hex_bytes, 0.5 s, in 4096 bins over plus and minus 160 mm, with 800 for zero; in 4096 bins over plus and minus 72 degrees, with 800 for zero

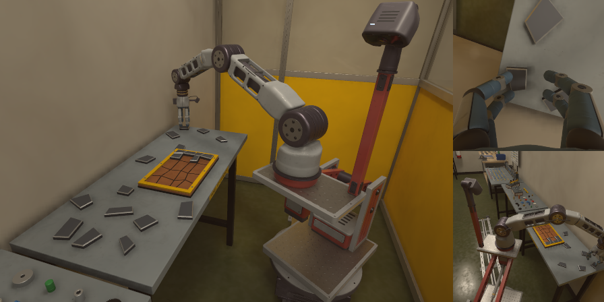R -224 495 1405, 2 100 1, 8 1 -100, 51, tips 18 -33 147, 18 33 147, -18 33 146, -18 -34 147. Base. Camera 546, 1 43 90, 100 -2 0

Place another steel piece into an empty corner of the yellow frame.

7E371C8D37F37F17E097C800800800800800800800800800800800800800800800
